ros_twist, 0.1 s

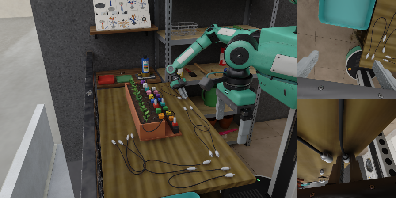R 374 -528 837, -25 66 -71, -94 -35 0, 12. L 580 380 1201, 0 0 -100, 0 -100 0, 110. Base. Camera 902 882 1569, -17 -88 -45, -98 20 -2

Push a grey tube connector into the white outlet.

right_twist: {linear: {x: 0.000, y: -0.007, z: -0.002}, angular: {x: 0.00, y: 0.00, z: 0.00}}
right_gripper: {position: 0.000}
left_twist: {linear: {x: 0.000, y: 0.000, z: 0.000}, angular: {x: 0.00, y: 0.00, z: 0.00}}
left_gripper: {position: 0.110}
cmd_vel: {linear: {x: 0.000, y: 0.000}, angular: {z: 0.00}}
